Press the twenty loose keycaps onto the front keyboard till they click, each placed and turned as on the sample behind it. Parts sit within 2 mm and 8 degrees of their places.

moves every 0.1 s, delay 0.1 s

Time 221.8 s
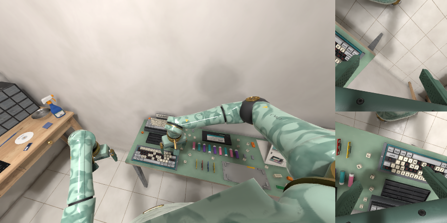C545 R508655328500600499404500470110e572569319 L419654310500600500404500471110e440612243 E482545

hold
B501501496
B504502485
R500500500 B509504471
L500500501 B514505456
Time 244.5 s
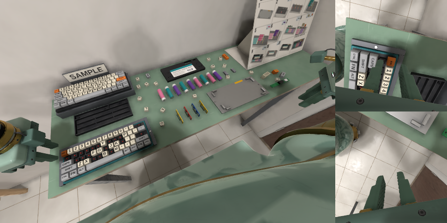C560 R613588311500600500548501588023e633535244 L410592267500600499461501592030e369510209 E476560

R439499526501510500500e501506555 L454488466
R437499523501510501500e495504560 L452497463499499500500
R436500520500510501500e491500561 L452501463
R435500516500511501500e486496563 L454500464e510544471
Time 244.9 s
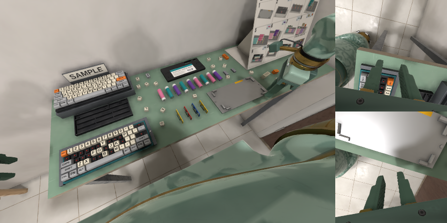C560 R588588321500600500561500579023e632537269 L391587254502600500460500592030e370535182 E476560

R434500512501511501500 L457497466e519557471
R434501506500510501500 L460490468
R433498499500510501500 L474485480
R433499493500511501500 L489488490
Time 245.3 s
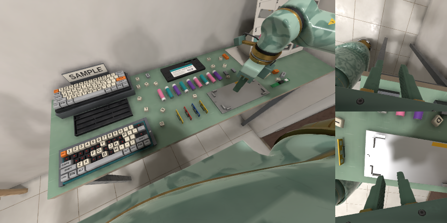C560 R564588326501600500571500570023e626534289 L377585243502600501461500592030e376551173 E476560

R434500488500511502500 L496493497
R435500481500510502500e453493548
R436500476500510502500e446495545
R439500472500510501500e442498540
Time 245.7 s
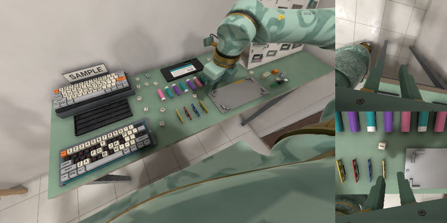C560 R534588320501600500582499557023e602530316 L374582241501600499461501592030e376550172 E476560

R440500469500511502500e437502535
R441501466500511502500 L500499499
R443506465499510502500
R449514468499510501500e436512515
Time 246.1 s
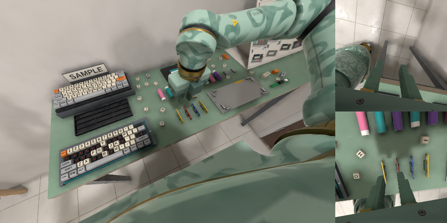C560 R509588308501600501590499544023e574531330 L374582241501600499461501592030e376550172 E476560

R461527474499510501500e449518507
R474533482499508501500
R487531491499505502500
R495522497
